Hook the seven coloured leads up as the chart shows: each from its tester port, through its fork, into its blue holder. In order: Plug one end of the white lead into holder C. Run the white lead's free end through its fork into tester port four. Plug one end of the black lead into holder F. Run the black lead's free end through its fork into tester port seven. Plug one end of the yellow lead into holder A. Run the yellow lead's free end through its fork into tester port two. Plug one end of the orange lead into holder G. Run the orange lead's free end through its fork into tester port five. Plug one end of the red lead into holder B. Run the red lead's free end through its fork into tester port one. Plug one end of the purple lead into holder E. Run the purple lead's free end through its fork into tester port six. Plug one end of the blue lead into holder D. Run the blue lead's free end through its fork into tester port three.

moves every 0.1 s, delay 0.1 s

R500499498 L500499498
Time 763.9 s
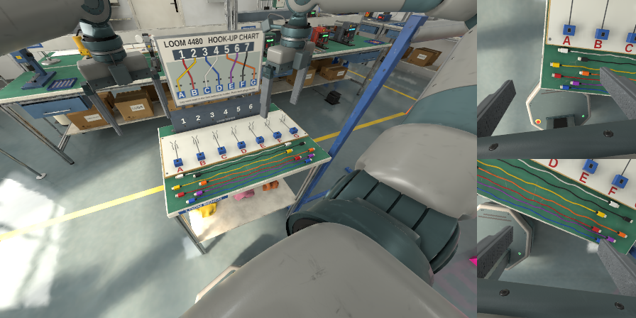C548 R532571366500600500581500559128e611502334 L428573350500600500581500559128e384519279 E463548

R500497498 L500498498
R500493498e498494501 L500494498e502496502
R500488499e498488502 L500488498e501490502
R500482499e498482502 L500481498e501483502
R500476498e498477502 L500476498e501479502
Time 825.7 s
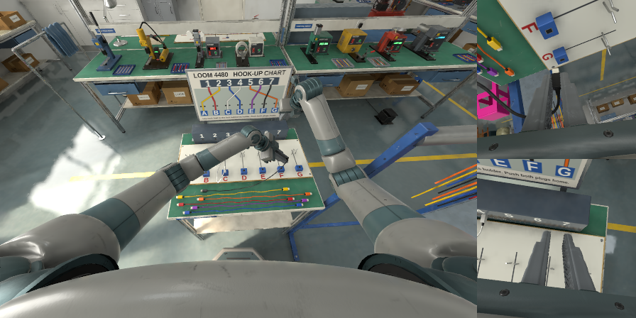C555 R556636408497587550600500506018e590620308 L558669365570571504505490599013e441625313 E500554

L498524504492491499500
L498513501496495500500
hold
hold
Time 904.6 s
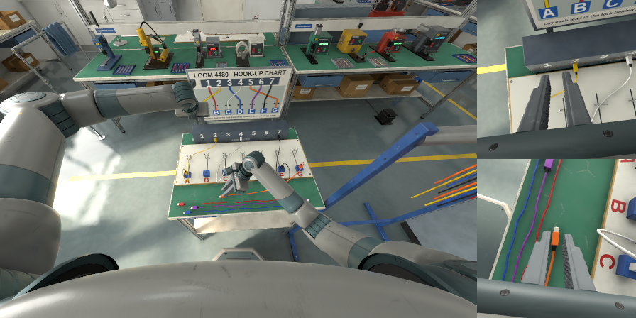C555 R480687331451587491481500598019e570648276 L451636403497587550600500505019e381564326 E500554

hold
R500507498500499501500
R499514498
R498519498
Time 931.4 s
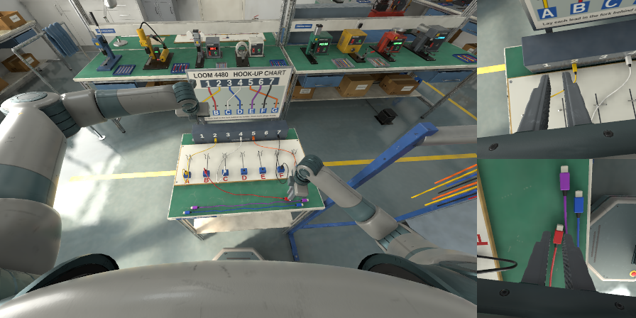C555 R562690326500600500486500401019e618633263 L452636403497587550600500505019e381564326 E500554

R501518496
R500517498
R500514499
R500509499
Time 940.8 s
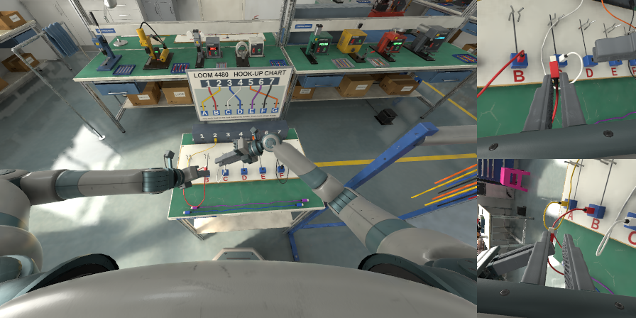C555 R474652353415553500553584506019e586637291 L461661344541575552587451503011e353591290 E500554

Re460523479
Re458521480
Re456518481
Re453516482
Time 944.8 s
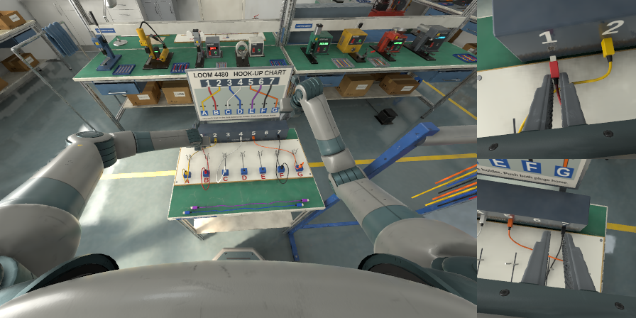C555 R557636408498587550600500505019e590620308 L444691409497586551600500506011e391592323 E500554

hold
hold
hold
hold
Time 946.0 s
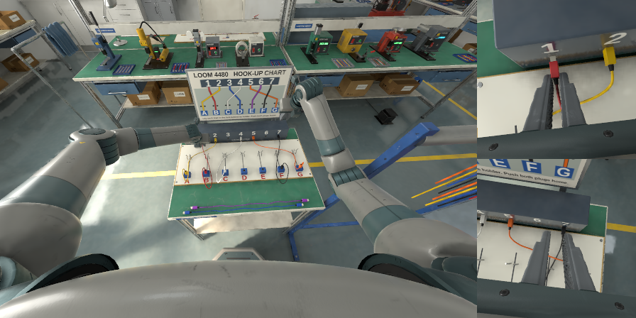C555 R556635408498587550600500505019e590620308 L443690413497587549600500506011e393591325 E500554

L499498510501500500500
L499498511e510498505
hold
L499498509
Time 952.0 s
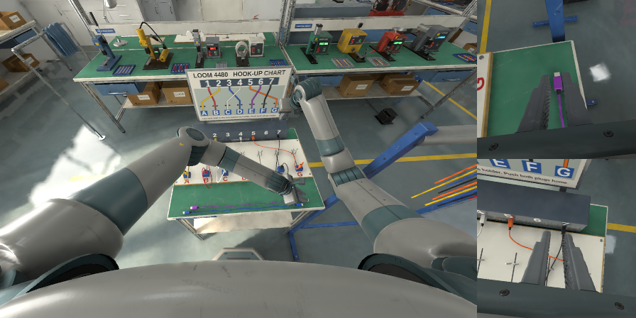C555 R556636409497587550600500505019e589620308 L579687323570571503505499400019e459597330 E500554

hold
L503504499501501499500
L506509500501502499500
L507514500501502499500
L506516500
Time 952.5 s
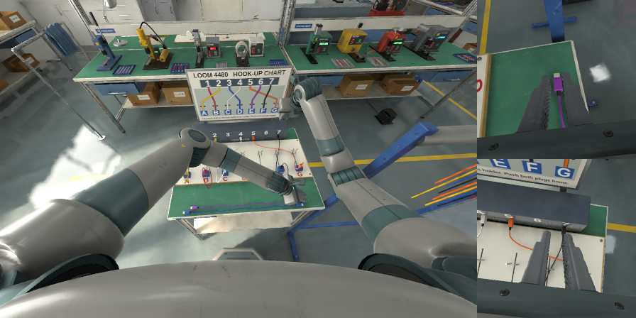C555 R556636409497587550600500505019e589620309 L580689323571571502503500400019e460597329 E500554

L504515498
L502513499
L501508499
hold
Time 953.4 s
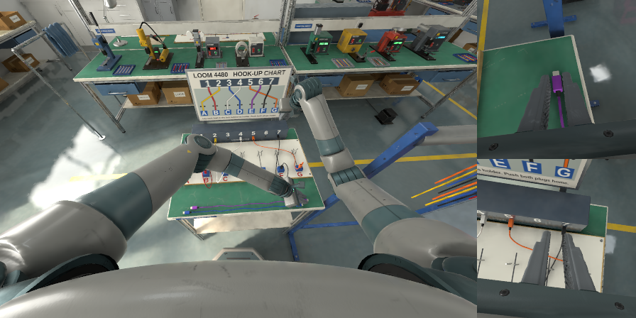C555 R556636409497587550600500505019e589620309 L582695323571571502503500400013e463601326 E500554

hold
hold
L499493499499499500500
L499483499497497499500
L496473499492492499500
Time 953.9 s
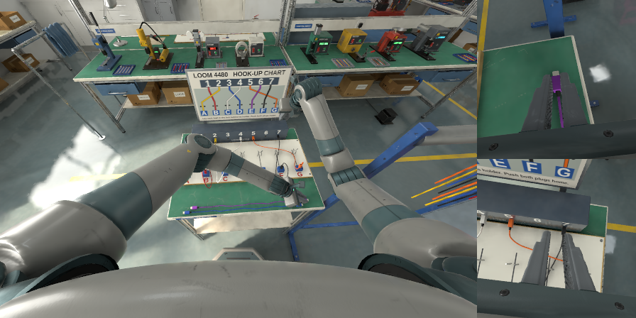C555 R556636409497587550600500505019e589620309 L582693323571571502504499400013e463600327 E500554

L490468500486486499500
L485469502481480499500
L481473504477477498500e469503504
L479477504475475498500e467508501
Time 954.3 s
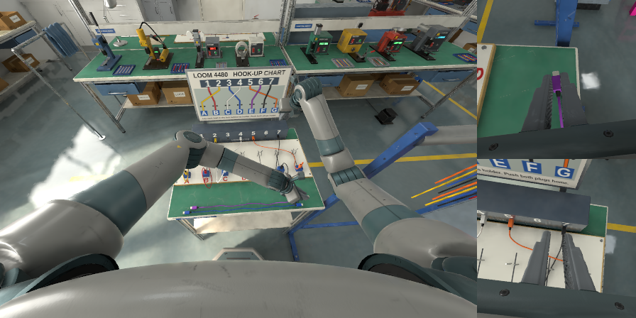C555 R556636409497587550600500505019e589620309 L578683324571571503525479405013e454600329 E500554

L477480504474474498500e466511498
L477481504474473499500e466514496
L477480505474473498500e467515494
L478480504474473498500
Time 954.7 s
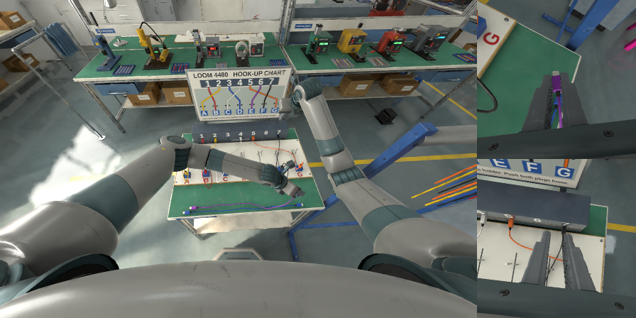C555 R556636409497587550600500505019e589620308 L571677326571571503551452429013e442605328 E500554

L477480504474473498500
L477481505474474498500
L477481507474474498500
L477483508474474499500
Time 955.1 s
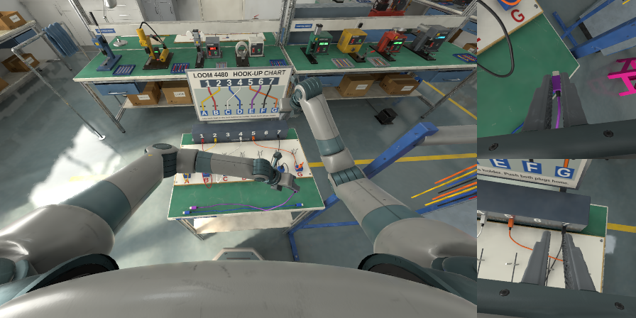C555 R556636409497587550600500505019e589620309 L563670329571571504567434466013e432610324 E500554

L477484511474474499500e478509491
L476486514474473499500e478508491
L476488517474473498500e479507492
L475491521474473498500
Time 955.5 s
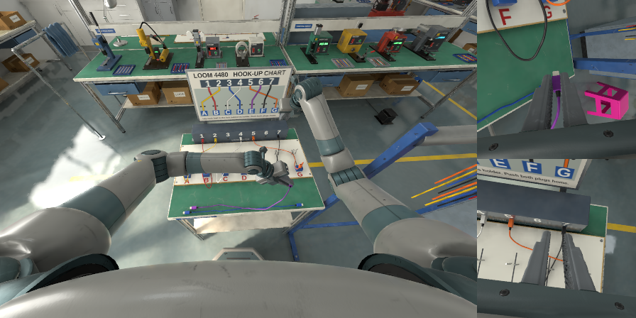C555 R556636409497587550600500505019e589620308 L555665333570571504571430511013e424614321 E500554

L475493524474474498500
L474494527474474498500
L474495529474474498500
L474496530474473498500
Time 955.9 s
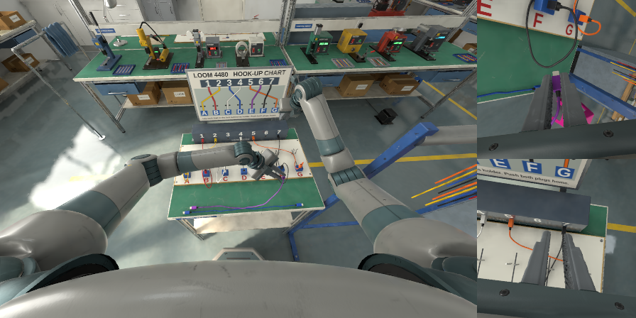C555 R556636409497587550600500505019e589620309 L548663341570571504561437548013e419615319 E500554

L474496530474473498500
L474497531475473498500e489499497
L474496531475474498500
L475499530475474499500
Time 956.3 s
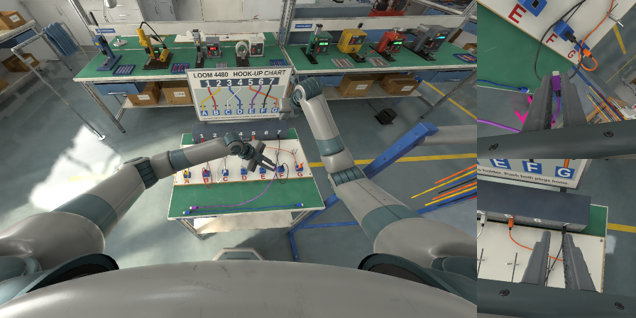C555 R556636409497587550600500505019e589620308 L538663354570571504535460585013e413616317 E500554

L476504528474474499500
L480516524476476498500
L486531518479478498500
L491539512483482499500
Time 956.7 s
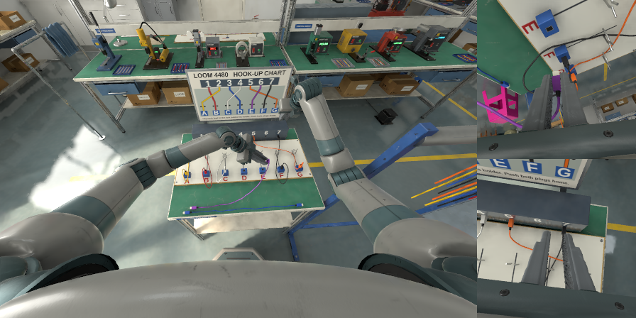C555 R556636409497587550600500505019e589620308 L532666362570571503511485598013e412617316 E500554

L495536507488486500500
L497525503492491500500
hold
L499504500
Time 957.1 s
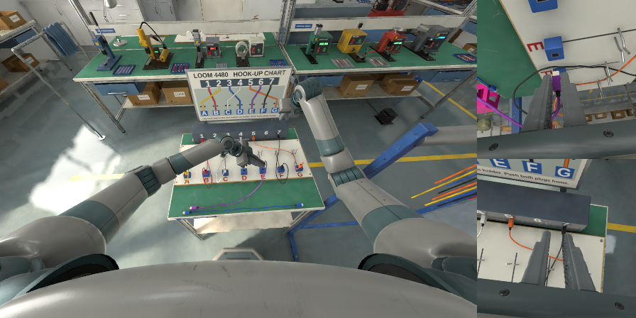C555 R556636408497587550600500505019e589620308 L530678365570571503495500600013e415623312 E500554

hold
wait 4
L500498499
L501498499
hold
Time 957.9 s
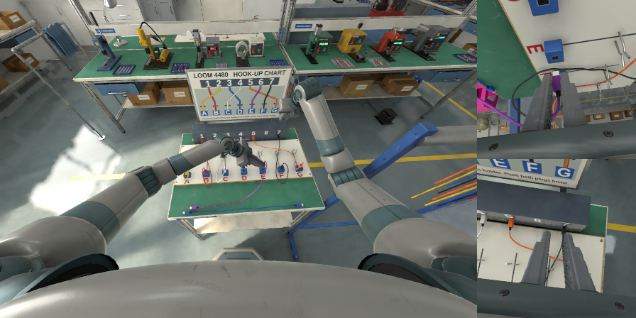C555 R556636409497587550600500505019e589620308 L530678365570571503495500600013e415623312 E500554

hold
hold
L499505499
L499511500500499499500e502502499
L499514500
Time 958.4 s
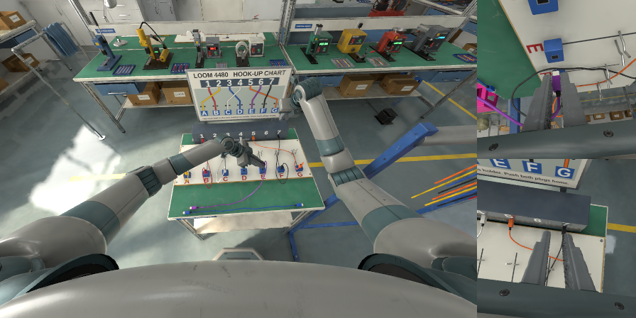C555 R556636409497587550600500505019e589620308 L530679365570571503495500600013e416623311 E500554

L498513500
L499511499
L499509498
L499508498
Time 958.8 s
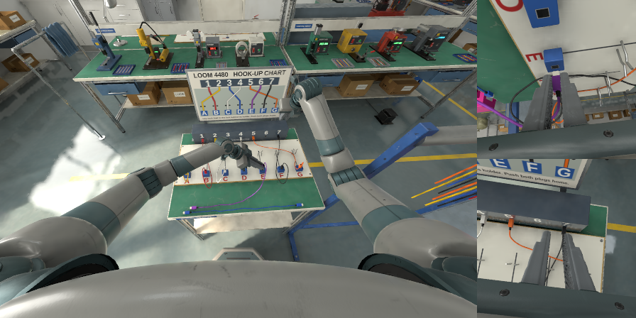C555 R556636409497587550600500505019e589620308 L530683366571571504494500600013e416624310 E500554

L499507499
L500507499
L499509498500500501500
L499510498500500502500
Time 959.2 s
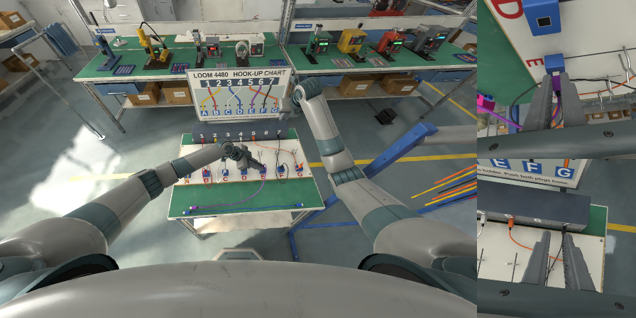C555 R556636409497587550600500505019e589620309 L530686366571570504494500600013e417625310 E500554

L499512498
hold
L499510498
hold
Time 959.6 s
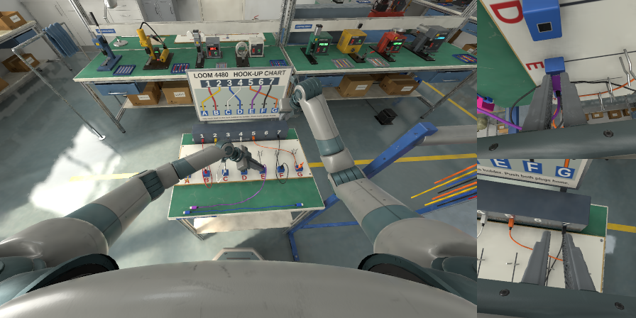C554 R556636409498587550600500505019e589620309 L530687366571570504494500600013e418626310 E500554

hold
L499501498
L499497498500500501500
L499496499
hold
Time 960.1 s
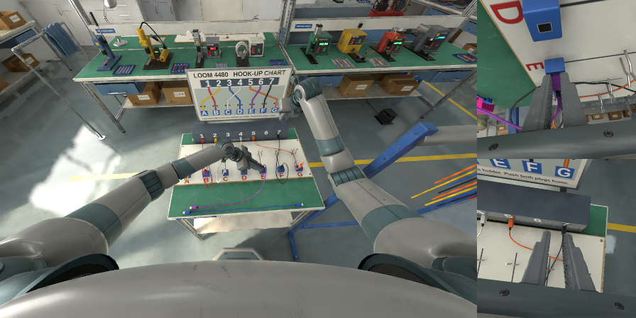C555 R556636409497587550600500505019e589620308 L530687366570571504494500600013e417626309 E500554

hold
L499496499500500500510
L499496499500500500506
hold
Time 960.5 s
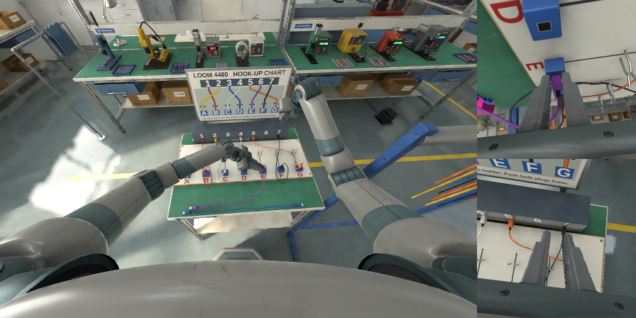C555 R556636408497587550600500505019e589620308 L530687366570571504494500600023e417625310 E500554

hold
L499498499
L494491498
L487481497
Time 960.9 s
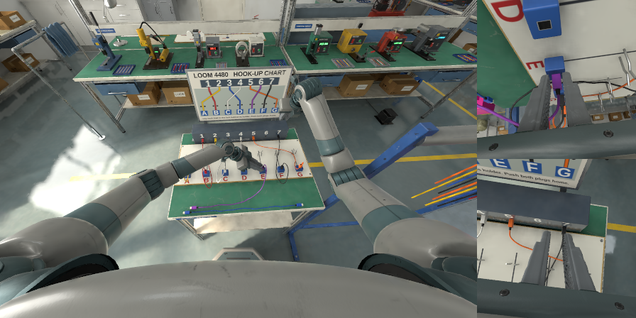C555 R556636409497587550600500505019e589620308 L530686366570571504494500600019e416625310 E500554

L477470492500501501500
L469464484500501503500
L463464472500501507500
L460468460499501511500e458480500
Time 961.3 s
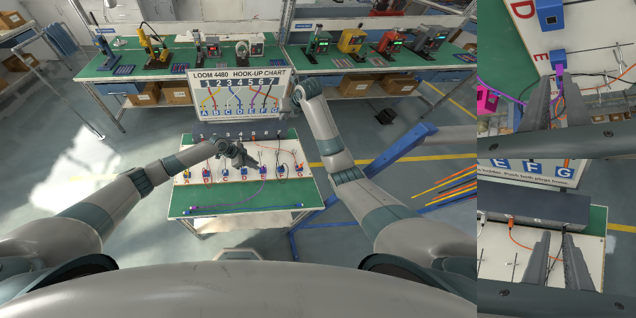C555 R556636408497587550600500505019e589620308 L520675361567574504494500600019e405621310 E500554

L456474454499501514500e459478499
L451480453499501516500
L446490454499502516500
L442497458499502517500
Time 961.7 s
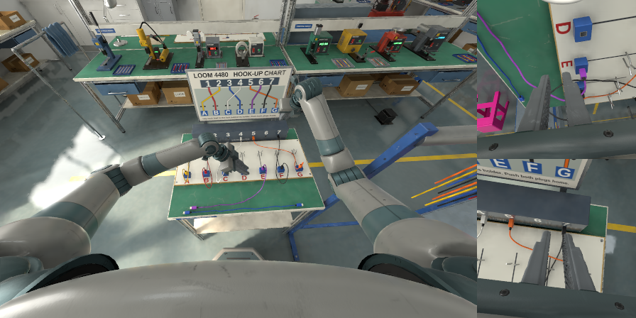C555 R556636409497587550600500505019e589620308 L504668347554584504495499600019e391614308 E500554

L439504460498502517500
L437507463498502517500e466484488
L436509463498502517500e466483487
L436510464498502517500e467484485
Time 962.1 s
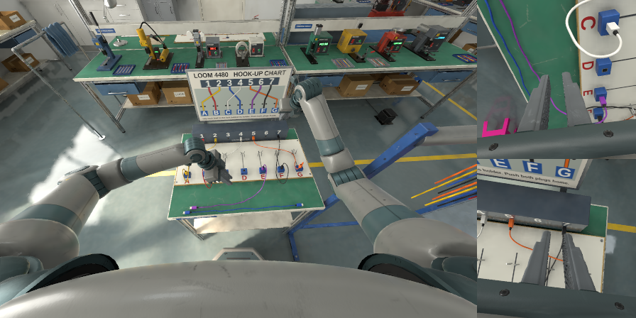C555 R556636409497587550600500505019e589620309 L483669334536593502497499600019e378609304 E500554

L436510463499502517500e469485483
L436511464499501517500e471486482
L436514465499501517500
L438519468498501516500
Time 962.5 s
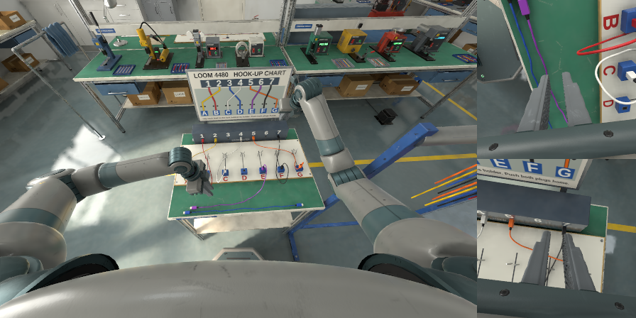C555 R556636409497587550600500505019e589620309 L461673323518598502499498600019e367604297 E500554

L446529475498501514500
L456536485499501512500
L469535492499501509500
L480527496500501506500
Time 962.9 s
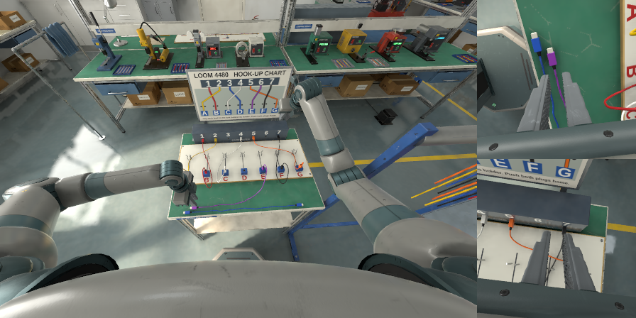C555 R556636409498587550600500505019e590620309 L444684317504600500500500600019e362605290 E500554

L490516497
L496507498500500502500
hold
hold
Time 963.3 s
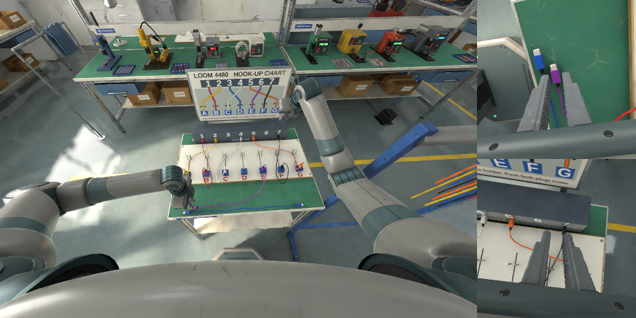C555 R556636409498587550600500505019e589620309 L441689316501600500501500600019e362606289 E500554

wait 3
L501499500
hold
hold
L501500499
hold
hold
L501505504503498500500
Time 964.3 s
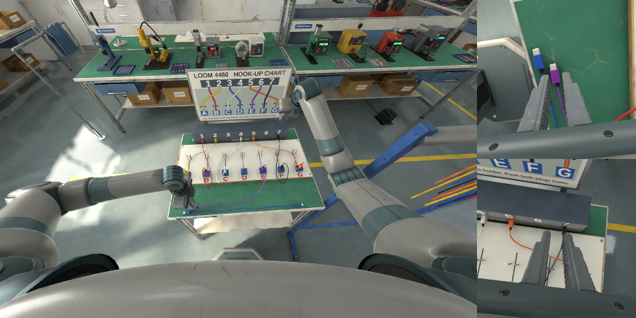C555 R556636409498587550600500505019e589620309 L442689316500600500500500600019e362606289 E500554

L502512509505495501500
L502516509505495501500e507515494
L502516506e507516492
L501513503502498500500e505515490
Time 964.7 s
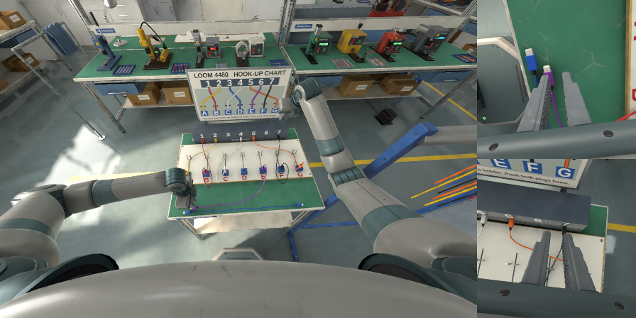C555 R556636409498587550600500505019e589620309 L442693319500600504496496600019e364609288 E500554

L501510501e504512491
L501505503e504510493
L500502506e504508496
L500502509
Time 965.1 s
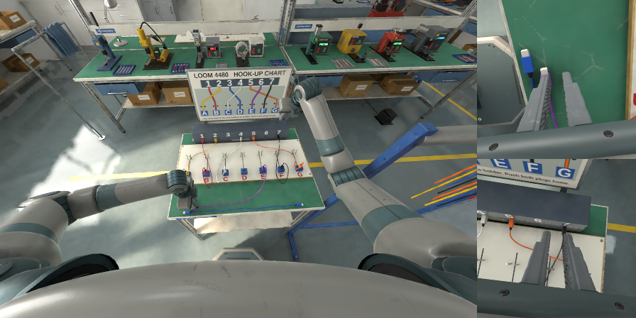C554 R556636409498587550600500505019e589620309 L442696320500600505495495600019e365614285 E500554

L499502511
L499502511
L499502511
L499502511
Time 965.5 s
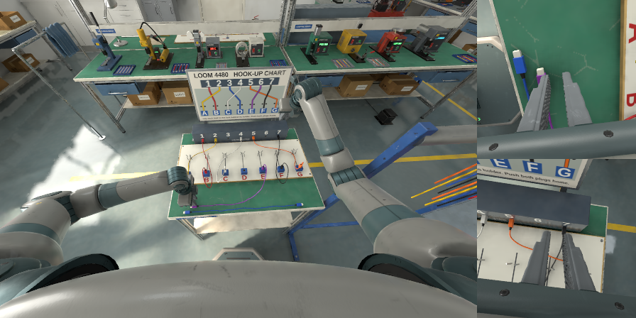C554 R556636409498587550600500505019e589620309 L442695323500600504495496600020e366614286 E500554

L499501511
L499498506
L499492501
L498487492499500500500
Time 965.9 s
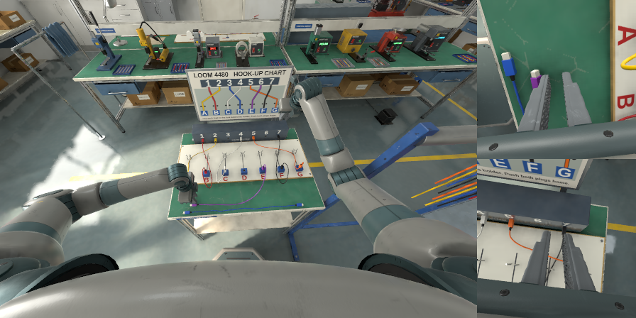C555 R556636409498587550600500505019e589620309 L442695326500600505495495600019e367613286 E500554

L497486483497500500500
L496487479496500500500
L496489480496500500500
L498493487
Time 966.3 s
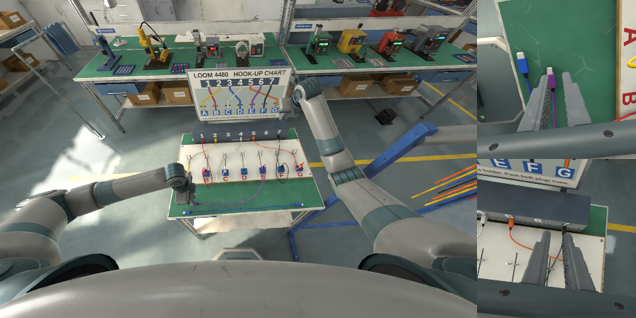C555 R556636409498587550600500505019e589620309 L441691321500600501495499600019e364612285 E500554

L499496493
hold
hold
hold
R492501492500496500500 L504495501503504502500
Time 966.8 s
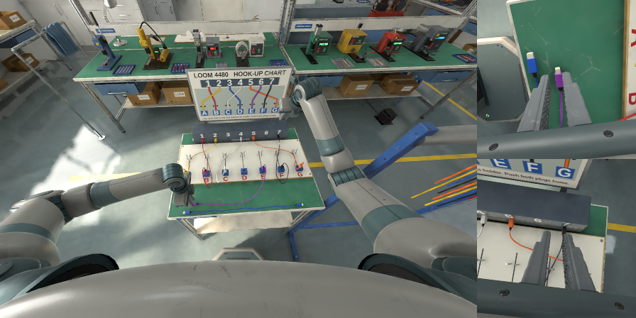C555 R556636409498587550600500505019e589620309 L440690319500600500495500600019e363611285 E500554

R482505484500492500500 L507490504508509505500
R469509473500487500500 L513483507513515508500
R460512465500484500500 L516478510517520511500e518504520
R452514459500481500500 L519474512520523513500e522505523
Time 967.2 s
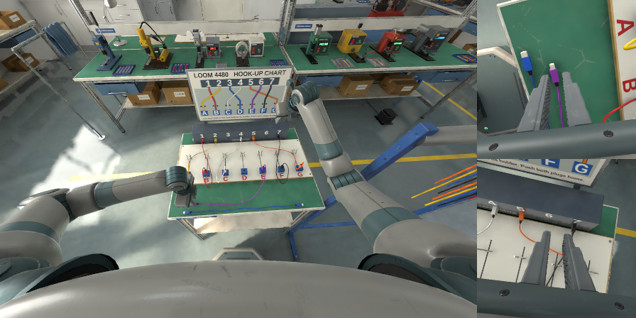C555 R547638402491587549598500518019e589624305 L444685321493599513510487599019e367613288 E500554

R449515457500479501500 L520472513521525514500e523505523
R447516456500478501500 L520472513522525514500e524506521
R447516455500478500500 L520472513522525514500e523505520
R446516455500478500500 L520472514522525514500e521502520
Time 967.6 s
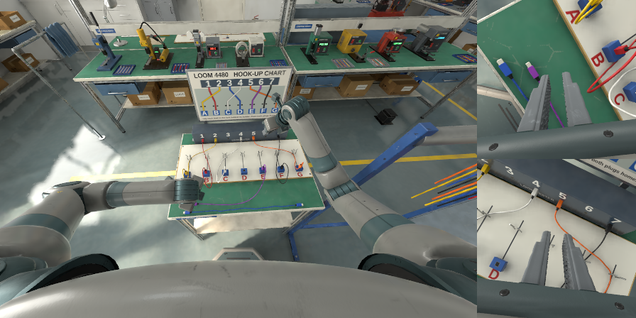C555 R531643389481586546592500539019e588629300 L449677326487591538538469587019e373614294 E500554

R446515455499478500500 L519471515522526514500e518498521
R445516454499478501500 L518469523520527514500e513489523
R446516455499478501500 L516467531517527515500e506479526
R446516455500478501500 L511465543512526514500e498465528
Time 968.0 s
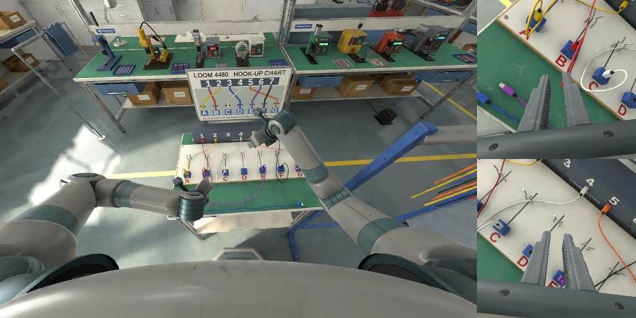C555 R510650372468587539577500564019e583635295 L457666334490575566571459557019e380612303 E500554

R447516455500478500500 L506466552506525514500e490453529
R446515455500478500500 L500468558500521512500e485445527
R447515455499478500500 L496471560496517511500e484443524
R447515455499478501500 L494473560493514509500e487443521
